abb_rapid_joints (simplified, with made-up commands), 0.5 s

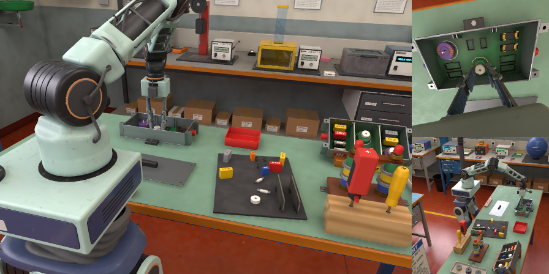R joints 20 60 42 86 -46 53 -151, 588 66 56, -1 0 -100, 13 -99 0, 33. Torso joints 445. Base. Camera -426 -371 555, 87 20 -45, 24 -97 3
MoveAbsJ [20.3,59.7,42.2,86.2,-46.4,52.9,-150.6], v10, fine, tool0;
g_MoveTo 32.7;
Set_torso [445.2];
Set_base [0.0,0.0,0.0];

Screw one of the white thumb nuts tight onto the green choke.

MoveAbsJ [21.3,60.8,44.2,86.1,-48.7,54.0,-162.9], v20, fine, tool0;
g_MoveTo 13.7;
Set_base [-0.2,-0.2,0.0];
